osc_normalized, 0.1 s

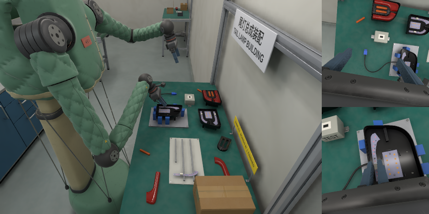R 516 127 885, 57 0 -82, 1 -100 0, 11. L 595 337 1123, 36 -4 -93, -10 -99 0, 110. Base. Camera 537 -925 1616, -3 81 -58, 100 4 0

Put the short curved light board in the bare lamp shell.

[0.011, -0.062, 0.058, 0.000, 0.000, 0.000, 0.61, 0.000, 0.000, 0.000, 0.000, 0.000, 0.000, -1.00, 0.000, 0.000, 0.000]
